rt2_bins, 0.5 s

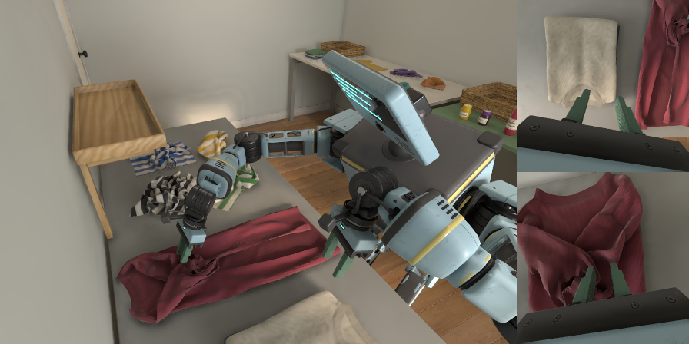R 686 -290 847, 40 -2 -92, -4 -100 1, 26. L 456 105 1061, 24 -8 -97, -31 -95 0, 45. Base. Camera 845 396 1611, -45 -70 -56, -84 54 0

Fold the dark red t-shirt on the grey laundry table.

0 111 117 160 128 127 128 187 128 128 128 128 128 128 151 128 128 128
